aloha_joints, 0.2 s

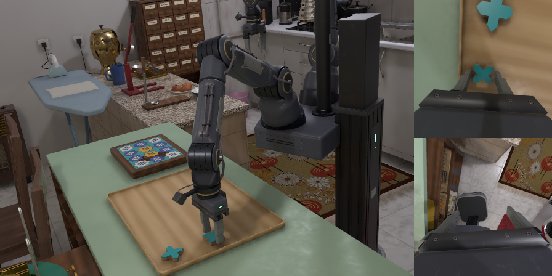R joints -4 9 11 102 -22 76 21, 396 -201 317, 0 0 -100, 0 -100 0, 110. L joints 93 42 -16 73 21 48 -44, -52 710 29, 0 0 -100, 95 -32 0, 55. Torso joints 531. Base. Camera -731 1443 694, 62 -69 -36, -77 -63 -11
[1.629, 0.731, -0.282, 1.276, 0.364, 0.842, -0.765, 0.50, -0.070, 0.159, 0.186, 1.773, -0.379, 1.323, 0.370, 1.00, 0.531, 0.000, 0.000, 0.000]

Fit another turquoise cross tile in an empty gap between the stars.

[1.630, 0.735, -0.281, 1.275, 0.365, 0.838, -0.766, 0.50, -0.070, 0.160, 0.186, 1.773, -0.379, 1.323, 0.371, 1.00, 0.531, 0.000, 0.000, 0.000]
